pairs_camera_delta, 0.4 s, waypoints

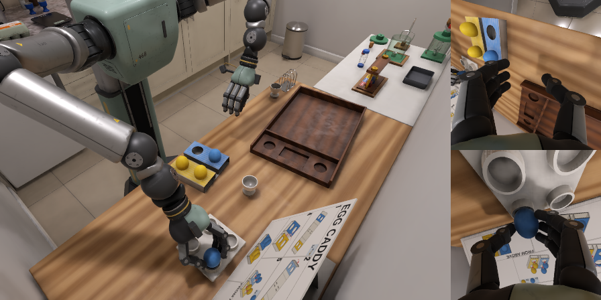R -36 255 642, 43 82 38, 76 -56 33, 36, tips 0 -26 144, 23 23 146, 0 28 147, -23 23 146. L 38 -147 937, -24 90 36, 45 -23 86, 55, tips 0 37 145, 23 -35 146, 0 -35 147, -23 -35 146. Base. Camera 1579, 0 -69 -72

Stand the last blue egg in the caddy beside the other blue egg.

R: position x=-2 y=-56 z=-39 rotation rx=+0.0 ry=-1.8 rz=-2.1 grip=-15 thumb thumb_x=+0 thumb_y=+6 thumb_z=-2 index index_x=+0 index_y=-2 index_z=+0 middle middle_x=+0 middle_y=-8 middle_z=-2 ring ring_x=+0 ring_y=-2 ring_z=+0 | L: position x=+0 y=+0 z=+0 grip=-1 thumb thumb_x=+0 thumb_y=+0 thumb_z=+0 index index_x=+0 index_y=+0 index_z=+0 middle middle_x=+0 middle_y=+0 middle_z=+0 ring ring_x=+0 ring_y=+0 ring_z=+0 | base forward=+0 left=+0 turn_left=+0.0
